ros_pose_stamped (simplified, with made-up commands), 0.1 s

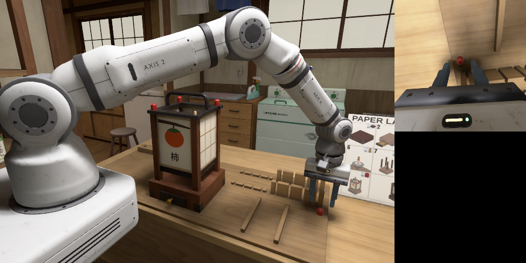R 558 -453 64, 0 0 -100, 5 100 0, 45. Base. Camera -166 -444 482, 83 48 -30, 50 -87 -2
pose: {position: {x: 0.5584, y: -0.4526, z: 0.0639}, orientation: {x: 0.024, y: 1.000, z: 0.000, w: 0.001}}
gripper: {position: 0.0447}
base: {forward: 0.0000, left: 0.0000, turn_left: 0.000}

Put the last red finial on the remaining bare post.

pose: {position: {x: 0.5593, y: -0.4524, z: 0.0592}, orientation: {x: 0.025, y: 1.000, z: 0.000, w: 0.001}}
